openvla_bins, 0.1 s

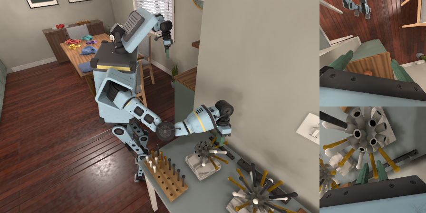R 332 195 903, 7 89 45, -13 -44 89, 24. L 60 -429 1332, 6 77 64, -8 -63 77, 110. Base. Camera 1742, -6 -77 -64

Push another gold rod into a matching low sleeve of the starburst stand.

126 122 127 129 124 120 55 128 128 128 128 128 128 255 128 128 128
